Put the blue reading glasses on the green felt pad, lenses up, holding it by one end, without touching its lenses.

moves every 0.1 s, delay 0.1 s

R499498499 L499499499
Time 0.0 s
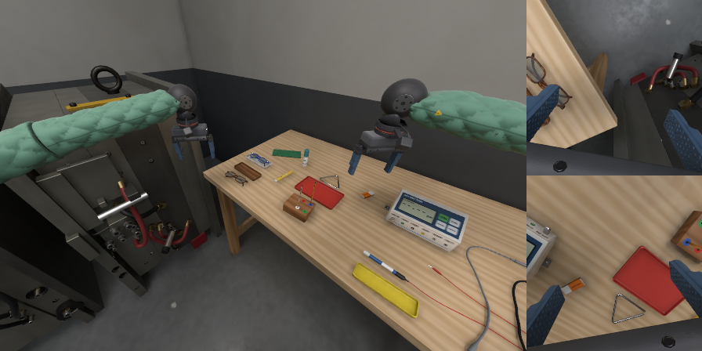C538 R586586358500600500400500491110e687550284 L438596394500600500400500491110e342557313

R496499502500503500500
R491499508500506500500
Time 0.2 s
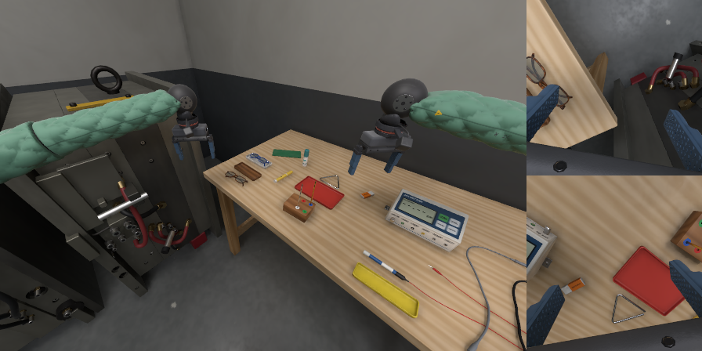C538 R586586358500600500400500492110e687550285 L437596394500600500400500491110e342557313

R482501518500513500500
R473502529500521500500
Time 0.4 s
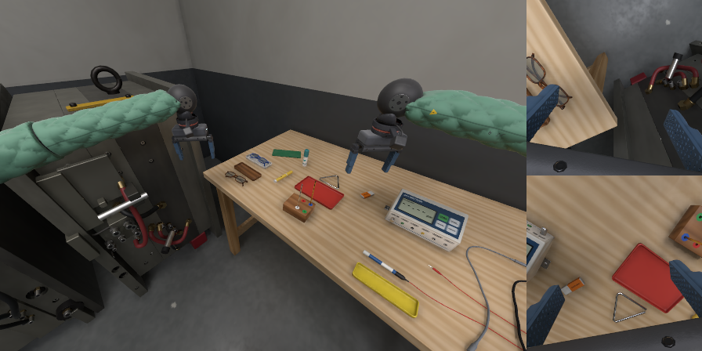C538 R583587362500600500400500500110e685549290 L437596394500600500400500491110e342557313

R465503537500527500500
R459503543501531500500e465493557
